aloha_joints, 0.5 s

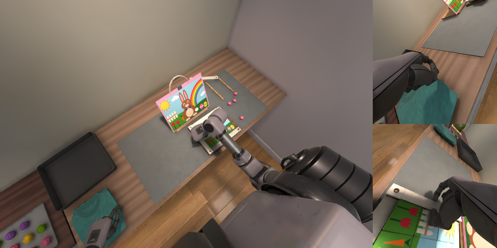R joints -13 9 118 37 -93 -68, 319 -231 38, -1 -12 -99, 24 96 -12, 11, tips 15 27 109, 22 61 110, 5 45 63, -12 43 56, -28 40 51. L joints -49 51 133 30 -37 3, 260 329 94, -1 0 -100, -85 53 1, 0, tips 33 -78 94, 26 -110 122, 5 -40 64, -11 -37 58, -27 -36 54. Torso joints 600. Base. Head -39 69. Camera 203 -36 828, 28 -23 -93, -63 -77 0
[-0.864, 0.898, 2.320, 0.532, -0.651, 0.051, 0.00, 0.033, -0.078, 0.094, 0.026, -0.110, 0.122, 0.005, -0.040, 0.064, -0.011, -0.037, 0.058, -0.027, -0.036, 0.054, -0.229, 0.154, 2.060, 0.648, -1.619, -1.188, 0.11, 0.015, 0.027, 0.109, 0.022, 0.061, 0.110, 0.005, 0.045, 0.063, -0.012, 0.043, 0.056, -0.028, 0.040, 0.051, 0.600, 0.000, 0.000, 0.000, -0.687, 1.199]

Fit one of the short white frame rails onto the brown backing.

[-0.864, 0.898, 2.320, 0.532, -0.651, 0.052, 0.00, 0.032, -0.079, 0.094, 0.027, -0.109, 0.122, 0.005, -0.040, 0.064, -0.011, -0.037, 0.059, -0.027, -0.036, 0.055, -0.230, 0.153, 2.060, 0.647, -1.619, -1.189, 0.13, 0.015, 0.026, 0.109, 0.022, 0.062, 0.110, 0.005, 0.045, 0.064, -0.012, 0.043, 0.056, -0.028, 0.040, 0.051, 0.600, 0.000, 0.000, 0.000, -0.687, 1.199]
